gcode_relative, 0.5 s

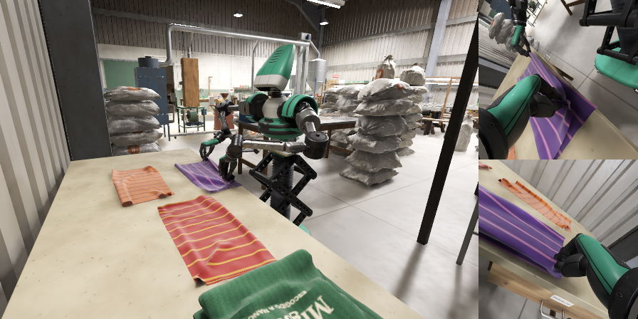R 447 -174 854, 35 7 -94, 94 2 35, 0, tips 12 47 123, 22 49 125, 2 47 126, -12 47 122, -28 49 109. L 462 184 853, 13 -5 -99, 28 96 -2, 0, tips 10 -48 122, 21 -50 125, 4 -54 127, -12 -47 122, -27 -49 110. Base. Camera 945 1134 1268, -47 -83 -29, -87 49 1

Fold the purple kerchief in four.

T1 G91 G1 X22.6 Y-1.5 Z44.7
T2 G91 G1 X21.5 Y-2.1 Z36.4 A-0.2 B-0.4 C1.9 S0.1
